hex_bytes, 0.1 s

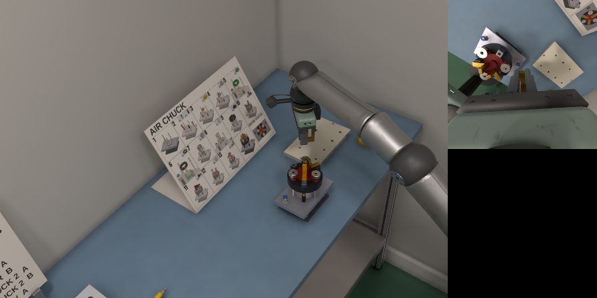R 128 1068 1116, 0 100 1, -9 -1 100, 11. Base. Camera 1256, -6 70 71, 100 9 0

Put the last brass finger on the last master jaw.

83C79578E81080397EFFF800800800
